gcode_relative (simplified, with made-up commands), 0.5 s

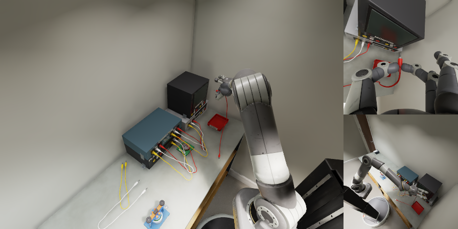R 199 -738 358, 29 -66 -69, -35 -75 57, 4, tips 0 -16 158, 30 94 176, 0 11 161, -30 94 176. Base. Camera 378 272 1017, 11 -74 -67, -99 -14 -1

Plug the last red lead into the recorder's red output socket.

G91 G1 X-4.6 Y-86.2 Z-77.0 A-9.2 B2.0 C3.5 S0.0
